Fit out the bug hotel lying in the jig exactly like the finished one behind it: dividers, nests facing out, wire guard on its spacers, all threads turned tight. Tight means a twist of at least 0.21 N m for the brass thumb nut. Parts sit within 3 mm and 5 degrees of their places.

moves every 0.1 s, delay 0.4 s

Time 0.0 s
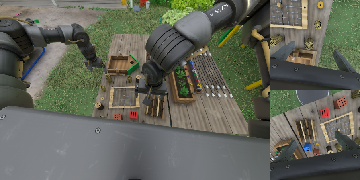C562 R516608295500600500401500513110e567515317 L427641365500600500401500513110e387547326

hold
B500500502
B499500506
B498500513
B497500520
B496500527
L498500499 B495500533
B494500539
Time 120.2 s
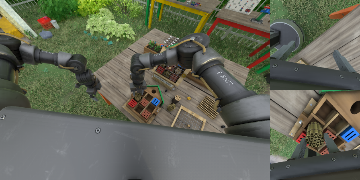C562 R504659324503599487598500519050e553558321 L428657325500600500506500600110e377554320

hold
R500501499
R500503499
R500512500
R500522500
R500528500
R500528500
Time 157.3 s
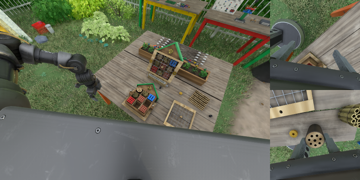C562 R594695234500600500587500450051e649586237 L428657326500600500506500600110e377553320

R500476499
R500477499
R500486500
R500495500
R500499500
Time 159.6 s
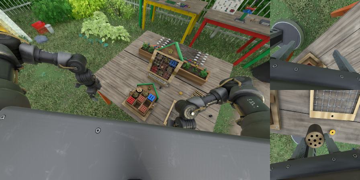C562 R560675267500600500597500475051e610588299 L428656326500600500506500600110e377553320

R465487544500491501500
R468487547500491501500
R474488550501490500500
R480493551501490500500
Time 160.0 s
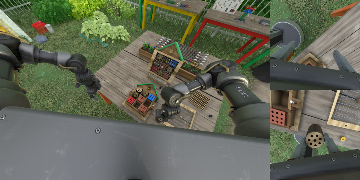C562 R543670284501600500599499489051e592579312 L428656325500600500506500600110e377553320

R487509544500491500500e488494504
R492525533500492500500e489508500
R497530519501494500500e494521495
R500527507501496501500
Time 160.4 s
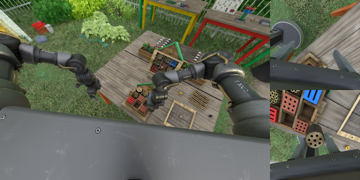C562 R530664303500600500600500502051e584571317 L428656326500600500506500600110e377553320

R501517501
R501507499500499500500
hold
hold
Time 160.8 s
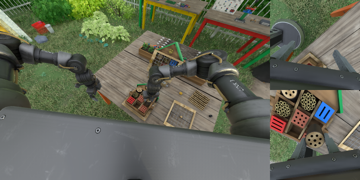C562 R526673318500600500599500514051e579576316 L428657325500600500506500600110e377553319

hold
hold
hold
hold
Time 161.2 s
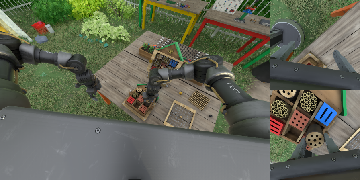C562 R526676318500600500599500516051e579577316 L428657326500600500506500600110e377553320

R500501500
R499504500
R500513500
R500522500
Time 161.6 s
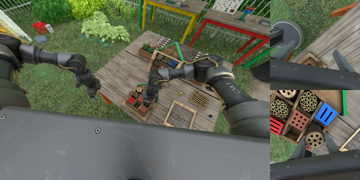C562 R526676318500600500599500516051e579577316 L428657326500600500506500600110e377553320

R501528500
R500529499
R500525499
R500520500
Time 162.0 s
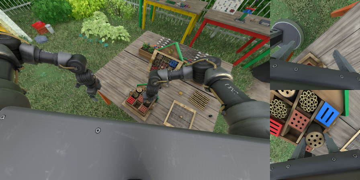C562 R526680318500600500599500516051e579579316 L428657326500600500506500600110e377553320

R500512500
hold
hold
R500500500500500500510
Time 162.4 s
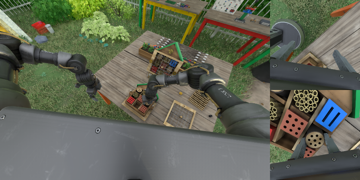C562 R526691318500600500599500516051e576587313 L428657325500600500506500600110e377553320

R500500500500500500506
hold
hold
hold
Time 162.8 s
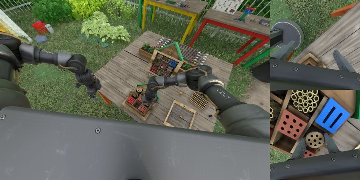C562 R526693318500600500599500516051e576589312 L428657326500600500506500600110e377553320

hold
R501497500
R502483499
R504468496500500500515
R514462486
